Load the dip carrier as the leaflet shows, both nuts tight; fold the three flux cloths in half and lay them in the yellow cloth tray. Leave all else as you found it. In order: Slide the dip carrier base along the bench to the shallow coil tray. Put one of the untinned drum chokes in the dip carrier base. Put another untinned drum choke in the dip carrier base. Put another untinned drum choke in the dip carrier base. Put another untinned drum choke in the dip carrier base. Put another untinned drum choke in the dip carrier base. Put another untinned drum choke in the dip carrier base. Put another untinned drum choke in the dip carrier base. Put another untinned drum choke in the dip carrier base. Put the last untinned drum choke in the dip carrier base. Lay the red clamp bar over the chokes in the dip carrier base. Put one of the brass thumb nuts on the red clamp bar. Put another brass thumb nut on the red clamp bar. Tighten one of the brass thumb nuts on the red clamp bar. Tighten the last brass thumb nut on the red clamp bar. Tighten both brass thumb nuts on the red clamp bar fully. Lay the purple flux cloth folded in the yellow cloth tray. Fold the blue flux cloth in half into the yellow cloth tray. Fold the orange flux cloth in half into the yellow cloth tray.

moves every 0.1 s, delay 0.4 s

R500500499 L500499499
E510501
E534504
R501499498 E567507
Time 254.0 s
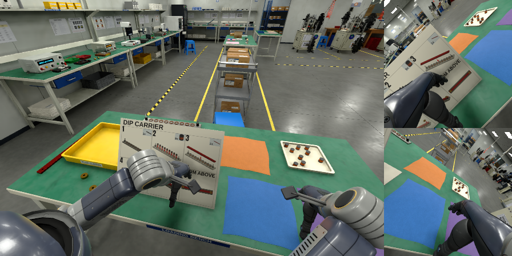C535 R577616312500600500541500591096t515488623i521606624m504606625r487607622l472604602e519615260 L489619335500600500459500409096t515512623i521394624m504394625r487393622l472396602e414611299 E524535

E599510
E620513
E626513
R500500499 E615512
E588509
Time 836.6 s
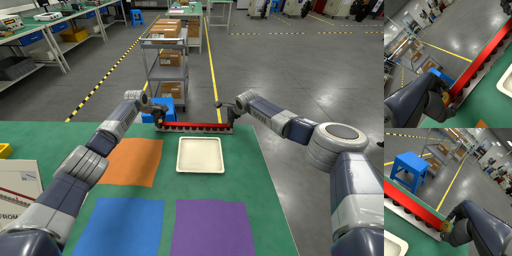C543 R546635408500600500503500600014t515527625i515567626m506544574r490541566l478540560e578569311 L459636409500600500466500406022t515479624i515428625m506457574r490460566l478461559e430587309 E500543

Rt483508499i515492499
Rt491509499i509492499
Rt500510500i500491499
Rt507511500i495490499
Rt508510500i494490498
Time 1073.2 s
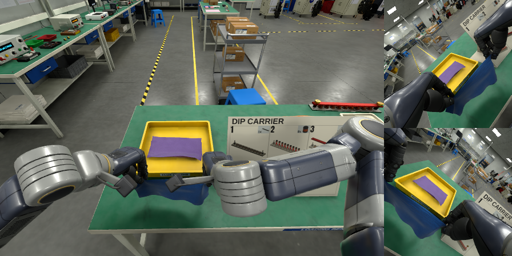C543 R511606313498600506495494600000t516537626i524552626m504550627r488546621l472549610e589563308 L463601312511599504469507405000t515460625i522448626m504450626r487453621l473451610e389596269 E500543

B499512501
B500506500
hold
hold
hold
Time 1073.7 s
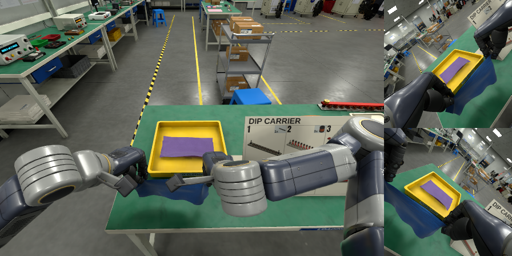C543 R511606313498600506495494600000t516537626i524552626m504550627r488546621l472549610e588563308 L463601312511599504469507405000t515460625i522448626m504450626r487453621l473451610e388596269 E500543

hold
hold
hold
hold
hold
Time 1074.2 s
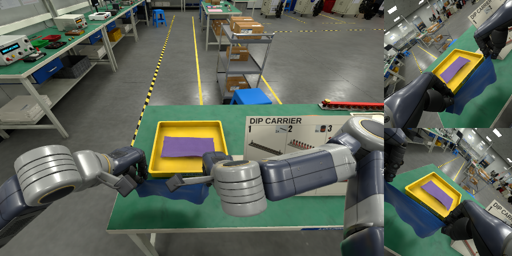C543 R510606313498600506495494600000t516537626i524552626m504550627r488546621l472549610e586563308 L463601312510599504469507405000t515460625i522448626m504450626r487453621l473451610e386596269 E500543

hold
hold
hold
hold
hold
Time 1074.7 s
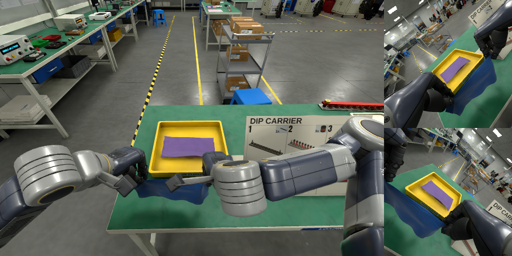C543 R510606313498600506495494600000t516537626i524552626m504550627r488546621l472549610e586563308 L463601312511599504469507405000t515460625i522448626m504450626r487453621l473451610e387596269 E500543

hold
hold
hold
hold
hold
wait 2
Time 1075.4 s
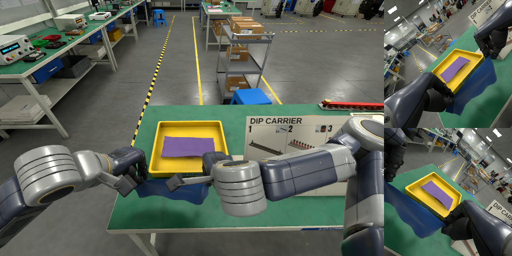C543 R510606313498600506495494600000t516537626i524552626m504550627r488546621l472549610e586563308 L463601312511599504469507405000t515460625i522448626m504450626r487453621l473451610e387596269 E500543

R501499504501501500500 L501499504
R502499509 L502499509501500499500
R503499515502502499500 L503499515502501498500
R503498520503503499500 L503499520502501498500
R503497526504504499500 L503499526503500498500
R505498530504505499500e505494498 L504498530504500497500
R505498532505505499500e504494498 L504498532504501497500e504501507
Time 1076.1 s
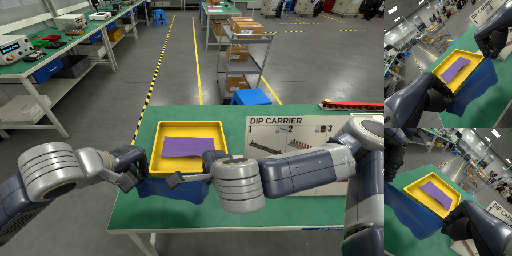C543 R511605316498600507496493600000t516537626i524552626m504550627r488546621l472549610e587563308 L464601314511599504469507405000t515460625i522448626m504450626r487453621l473451610e387596269 E500543

R505497532505505499500e502497499 L504498532503501497500e505499507
R505498531504504499500e501497499 L504499532503500497500e506500508
R504499531504504499500e500498500 L504500532504500496500e506502508
R503499532504504499500e497497502 L503499533504500497500
R503499532504503498500 L503500533504500497500
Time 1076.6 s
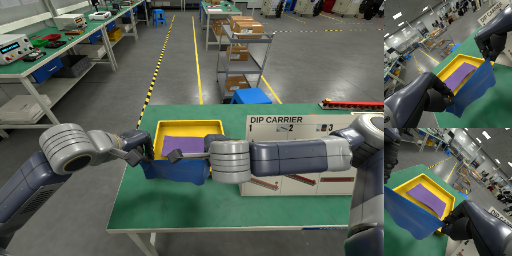C543 R513604331502599514504486599000t516537626i524552626m504550627r488546621l472549610e589560307 L466600330516598509468514406000t515460625i522448626m504450626r487453621l473451610e389597273 E500543

R503499533504503498500 L503500533504500497500
R503500532504503498500 L503500532504499497500
R503500532503503498500e494498504 L503499532504499497500
R503499532503503499500e492497505 L503500532504500497500
R503499532504503499500 L503500532504500497500
